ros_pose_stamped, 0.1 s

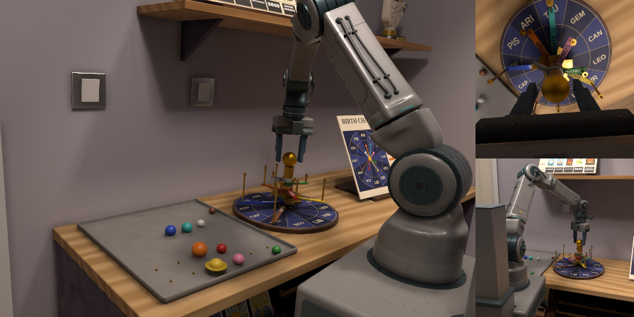R 515 -254 172, 1 1 -100, -60 -80 -1, 57. Base. Camera -127 722 423, 64 -74 -22, -75 -66 6
pose: {position: {x: 0.5151, y: -0.2543, z: 0.1723}, orientation: {x: -0.949, y: 0.316, z: -0.002, w: 0.004}}
gripper: {position: 0.0571}
base: {forward: 0.0000, left: 0.0000, turn_left: 0.000}

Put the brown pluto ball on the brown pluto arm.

pose: {position: {x: 0.5151, y: -0.2545, z: 0.1797}, orientation: {x: -0.949, y: 0.316, z: -0.002, w: 0.004}}
base: {forward: -0.0001, left: 0.0000, turn_left: -0.001}
